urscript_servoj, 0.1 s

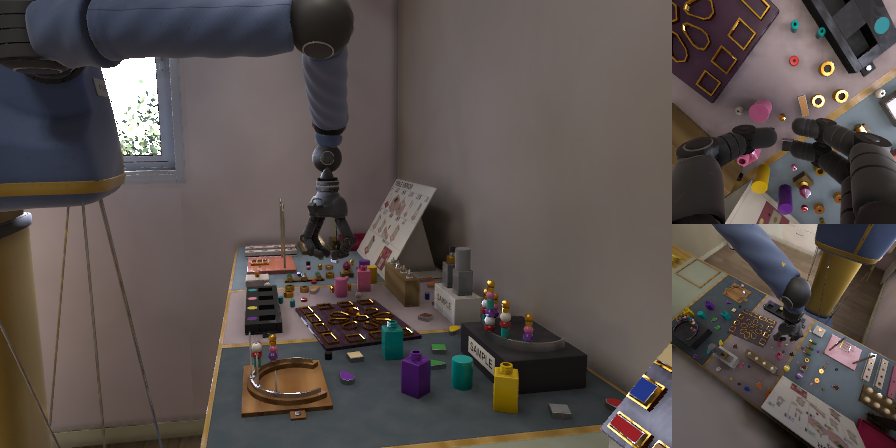R joints 91 27 -112 106 -70 -5 37, 691 -84 95, 0 -1 -100, -66 75 -1, 16, tips 0 -20 159, 15 18 160, -15 18 160. Torso joints 805. Camera 383 -1393 393, 24 96 -15, 97 -24 -1
servoj([1.5963, 0.4771, -1.9512, 1.8577, -1.2228, -0.0918, 0.6393])
rq_move(229)
set_thumb([0.000, -0.020, 0.159])
set_index([0.015, 0.018, 0.160])
set_middle([-0.015, 0.018, 0.160])
set_torso([0.805])

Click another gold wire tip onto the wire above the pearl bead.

servoj([1.5772, 0.3910, -1.9302, 1.7591, -1.2271, -0.0728, 0.6513])
set_middle([-0.015, 0.019, 0.160])
